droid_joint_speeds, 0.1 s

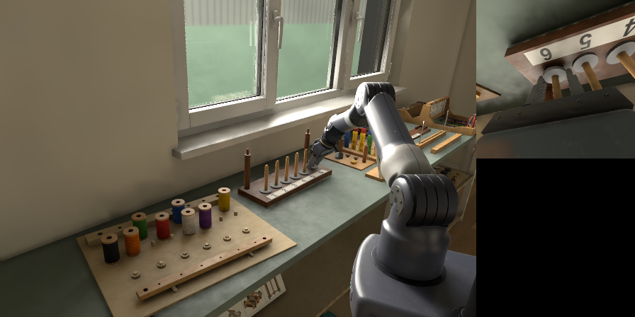R joints 64 70 44 24 47 125, 421 -603 52, 41 -17 -90, 39 92 0, 42. Torso joints 455. Base. Camera 160 793 649, 37 -85 -38, -91 -40 1

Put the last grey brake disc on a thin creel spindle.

[0.01, 0.04, -0.03, 0.00, 0.00, -0.01, 0.53, 0.000, 0.000, 0.000, 0.00]
